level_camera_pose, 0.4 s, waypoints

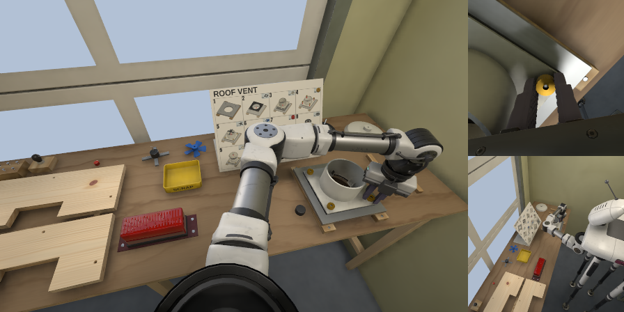R 432 551 338, 0 100 -1, 86 0 -51, 21. Base. Camera 610, 0 73 68, 100 0 0
R608638335500600499586500449021 B500500500

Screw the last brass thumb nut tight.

R608638335500600500530500405031
